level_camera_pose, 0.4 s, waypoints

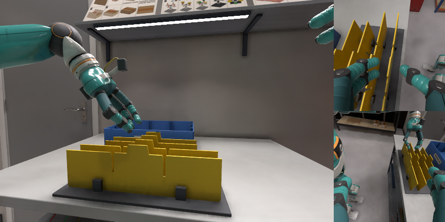R 193 -80 127, -82 52 25, 16 -20 97, 126, tips 0 -75 146, 12 74 147, -12 74 147. L -87 55 353, 60 80 4, -4 7 -100, 34, tips 0 26 146, 12 -25 147, -12 -25 147. Base. Camera 238, 0 7 100, 100 0 0
R548480282418552525516480597126t500500500i500500500m500500500 L478514338560580504496507400034t500500500i500500500m500500500 B500500500

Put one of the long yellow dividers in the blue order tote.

L480517339559581500491506401034t500501501
